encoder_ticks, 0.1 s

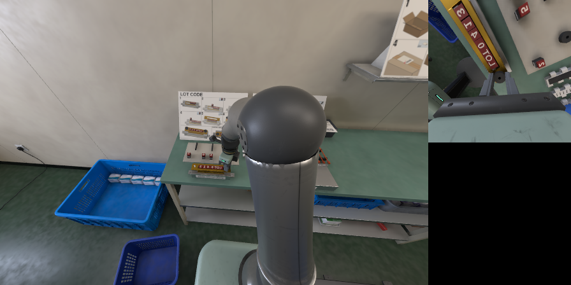R joints -43 19 -29 121 13 43 119, 433 130 76, 0 0 -100, 92 -38 0, 24. Torso joints 457. Camera 14 158 652, 71 7 -70, 9 -100 0
1556,2259,1723,3427,2194,2539,3402,24,457

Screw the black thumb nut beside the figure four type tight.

1555,2259,1722,3427,2194,2539,3407,41,457
